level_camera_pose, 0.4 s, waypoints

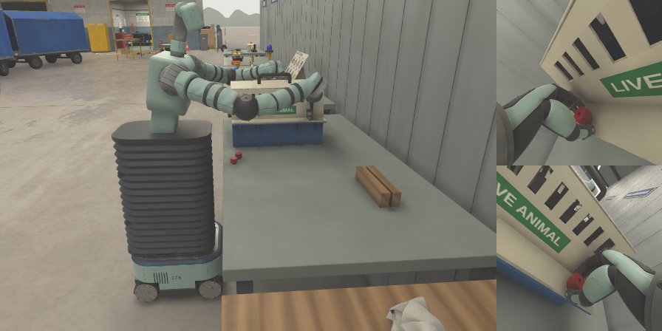R 253 361 1477, 3 97 24, 14 -24 96, 28, tips 12 20 104, 18 60 105, 3 61 106. L 234 362 1816, 19 97 -13, -79 23 56, 32, tips 14 -17 104, 18 -62 106, 4 -61 105. Base. Camera 507, -1 37 93, 100 2 0
R563590619503597524514476596028t500500500i500500500m500500500 L559590704519597487421523556032t500500500i500500500m500500500 B500500500

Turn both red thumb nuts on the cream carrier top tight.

R563590620494597523475476594030t500498501i500501500 L559590704524597494405524521031t499500500i500500499
